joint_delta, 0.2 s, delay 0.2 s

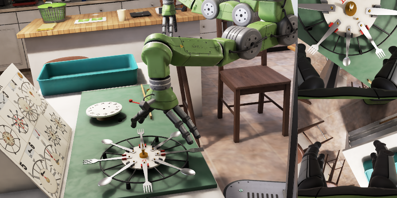R joints 32 18 66 34 106 164 -16, 516 -465 985, 0 0 -100, 0 100 0, 126, tips 18 -74 147, 18 74 147, -18 74 147, -18 -74 147. L joints 44 -23 96 30 46 -129 157, 375 486 879, 0 0 -100, 90 -43 0, 126, tips 18 100 128, 18 -101 129, -18 -102 129, -18 102 129. Torso joints 679. Base. Camera 170 1389 1362, 24 -90 -37, -97 -23 -8

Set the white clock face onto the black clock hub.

R500502512484507492507500i500500500m500500500r500500500 L457530501519559415508500t500481515i500518512m500519512r500480513 T497 B500500500
